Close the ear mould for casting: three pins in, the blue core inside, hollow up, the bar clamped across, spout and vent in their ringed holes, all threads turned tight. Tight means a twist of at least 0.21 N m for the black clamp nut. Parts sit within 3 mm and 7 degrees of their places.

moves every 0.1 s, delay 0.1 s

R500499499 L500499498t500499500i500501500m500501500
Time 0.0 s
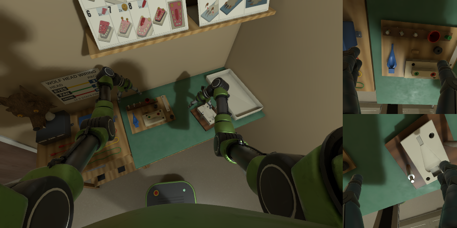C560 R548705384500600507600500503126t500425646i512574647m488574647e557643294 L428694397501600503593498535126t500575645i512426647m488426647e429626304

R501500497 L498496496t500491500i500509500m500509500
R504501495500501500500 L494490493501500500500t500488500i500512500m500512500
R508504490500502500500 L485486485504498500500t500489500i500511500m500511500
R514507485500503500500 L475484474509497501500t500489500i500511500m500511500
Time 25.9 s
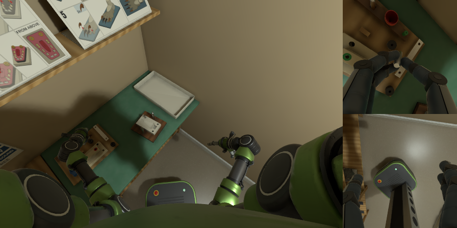C560 R575715312503600506589500454126t500425646i512574647m488574647e540652230 L372703330467588534520471594000t500509645i512492647m488493647e446655235

L585495526500527501500
L586497526499527501500
L585497526499527501500
L585499526499527501500
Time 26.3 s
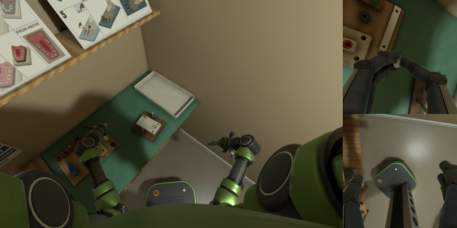C560 R575715312503600506589500454126t500425646i512574647m488574647e540652230 L398701339475587542546472584000t500509645i512492647m488493647e450654228

L585500526500527500500
L585502527499527500500
L586503528494527499500
L585504529487527499500
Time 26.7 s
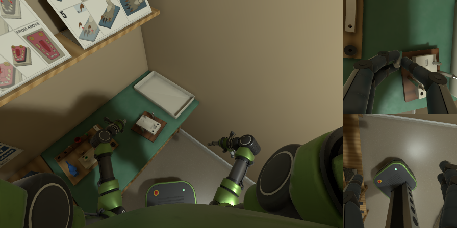C560 R575715312503600506589500454126t500425646i512574647m488574647e540652230 L424702347486588546568474569000t500509645i512492647m488493647e447654227

L586506530477526500500
L585509530469525501500
L584512530465522502500
L581515529465518503500
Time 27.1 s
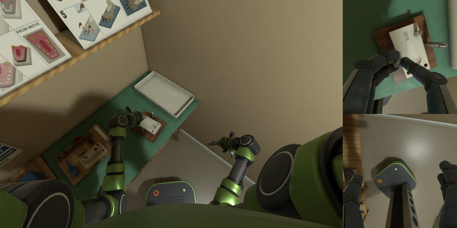C560 R575715312503600506589500454126t500425646i512574647m488574647e540652230 L451704356496596527585489552000t500509645i512492647m488493647e442655242

L572520525472513503500
L560524519480508502500
L540525511489504501500
L522523505
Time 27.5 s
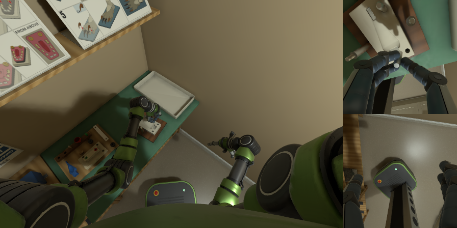C560 R574715312503600506589500454126t500425646i512574647m488574647e539652229 L472711362495600498591506541000t500509645i512492647m488493647e446650268

L509516501498501500500
hold
hold
hold
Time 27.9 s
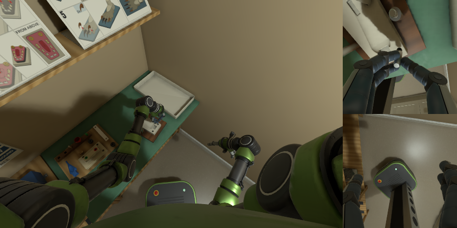C560 R575715312503600506589500454126t500425646i512574647m488574647e539652230 L476716364494600495592507540000t500509645i512492647m488493647e449648275

hold
hold
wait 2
L498499499
L498500499
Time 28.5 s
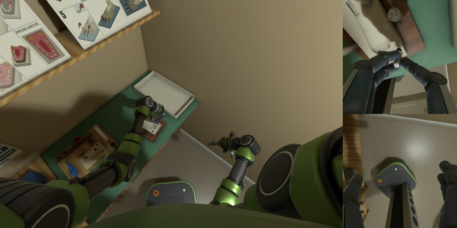C560 R575715312503600506589500454126t500425646i512574647m488574647e539652230 L476716364494600495592507539000t500509645i512492647m488493647e448648275

hold
hold
hold
hold
L500501497501500501500
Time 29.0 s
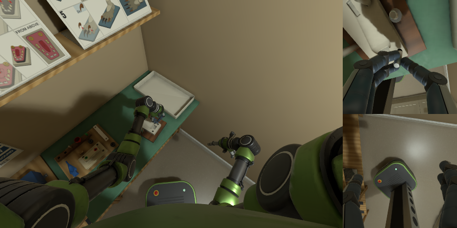C560 R575715312503600506589500454126t500425646i512574647m488574647e539652230 L475717364494600495592507539000t500509645i512492647m488493647e448648275

L500503496501500503500
L501505496
L501506497
L500507498
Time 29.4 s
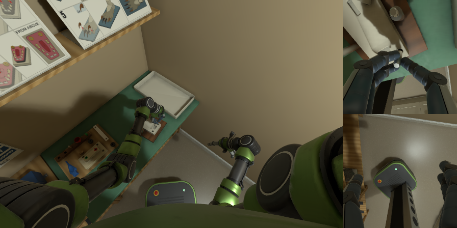C560 R575715312503600506589500454126t500425646i512574647m488574647e539652230 L476718363492600496591509539000t500509645i512492647m488493647e449648274

L500507499
L500507499
L500507499
L500507499
